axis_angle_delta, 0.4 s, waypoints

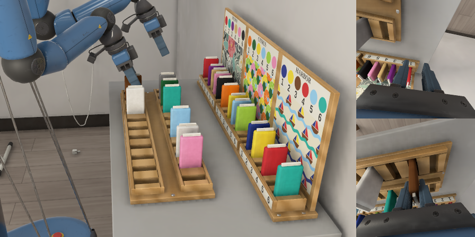R 395 85 924, 42 0 -91, 0 100 0, 20. L 506 244 983, 42 0 -91, 1 100 0, 33. Base. Camera 311 -1162 1412, 16 88 -44, 99 -16 3

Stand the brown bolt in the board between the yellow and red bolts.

right position: 0.5 -1.1 9.8; gripper: 0.0
left position: 0.0 -3.3 0.4; rotation: 0.27 0.95 -0.17 0.1
base: 0.0 0.0 0.0
